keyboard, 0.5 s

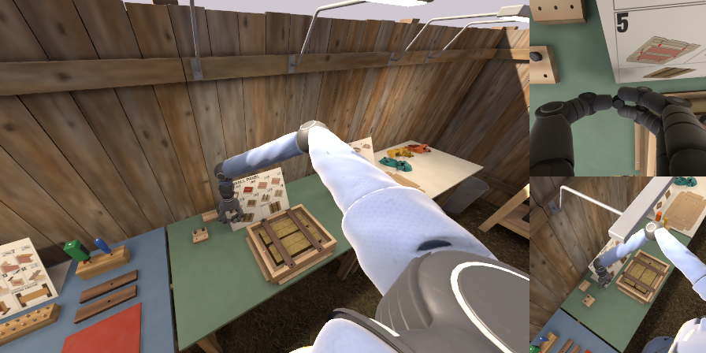R -192 835 673, 0 100 1, 94 0 34, 6, tips 0 -18 158, 15 9 159, -15 11 160. Base. Camera 936, 0 60 80, 100 0 0

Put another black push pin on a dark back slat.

> d139 r10 w42 q2 x6
